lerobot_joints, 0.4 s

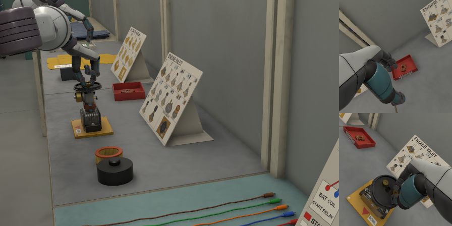R joints 145 56 -107 136 -113 66 -110, 590 -107 201, -1 1 -100, 95 30 0, 2, tips 20 42 152, 24 75 155, 8 54 83. L joints 95 71 -35 127 73 -93 44, 614 337 305, -1 0 -100, -100 5 1, 80, tips 21 -8 153, 34 -108 155, 9 -108 154. Torso joints 382. Base. Camera 382 -1827 628, 28 91 -31, 95 -31 -3
{"right_j1.pos": 144.9, "right_j2.pos": 55.6, "right_j3.pos": -107.2, "right_j4.pos": 136.0, "right_j5.pos": -113.2, "right_j6.pos": 65.7, "right_j7.pos": -109.7, "right_grip.pos": 2, "right_thumb_x.pos": 20.3, "right_thumb_y.pos": 42.3, "right_thumb_z.pos": 152.0, "right_index_x.pos": 24.5, "right_index_y.pos": 74.9, "right_index_z.pos": 154.7, "right_middle_x.pos": 8.4, "right_middle_y.pos": 54.2, "right_middle_z.pos": 82.6, "left_j1.pos": 94.6, "left_j2.pos": 71.2, "left_j3.pos": -35.3, "left_j4.pos": 127.2, "left_j5.pos": 73.4, "left_j6.pos": -93.4, "left_j7.pos": 44.0, "left_grip.pos": 67, "left_thumb_x.pos": 21.1, "left_thumb_y.pos": -8.2, "left_thumb_z.pos": 153.3, "left_index_x.pos": 33.6, "left_index_y.pos": -108.2, "left_index_z.pos": 154.5, "left_middle_x.pos": 9.1, "left_middle_y.pos": -108.3, "left_middle_z.pos": 154.4, "t1.pos": 382.0, "forward.pos": 0.0, "left.pos": 0.0, "turn_left.pos": 0.0}

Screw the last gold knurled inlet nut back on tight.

{"right_j1.pos": 145.6, "right_j2.pos": 41.5, "right_j3.pos": -107.0, "right_j4.pos": 134.7, "right_j5.pos": -109.9, "right_j6.pos": 95.1, "right_j7.pos": -61.4, "right_grip.pos": 0, "right_thumb_x.pos": 23.9, "right_thumb_y.pos": 61.1, "right_thumb_z.pos": 145.6, "right_index_x.pos": 27.7, "right_index_y.pos": 53.1, "right_index_z.pos": 146.7, "right_middle_x.pos": 8.4, "right_middle_y.pos": 56.4, "right_middle_z.pos": 78.3, "left_j1.pos": 94.4, "left_j2.pos": 71.4, "left_j3.pos": -35.4, "left_j4.pos": 127.3, "left_j5.pos": 73.4, "left_j6.pos": -93.2, "left_j7.pos": 44.0, "left_grip.pos": 67, "left_thumb_x.pos": 21.2, "left_thumb_y.pos": -7.9, "left_thumb_z.pos": 153.3, "left_index_x.pos": 34.1, "left_index_y.pos": -108.3, "left_index_z.pos": 154.5, "left_middle_x.pos": 9.1, "left_middle_y.pos": -108.4, "left_middle_z.pos": 154.5, "t1.pos": 383.2, "forward.pos": -0.1, "left.pos": 0.0, "turn_left.pos": 0.0}
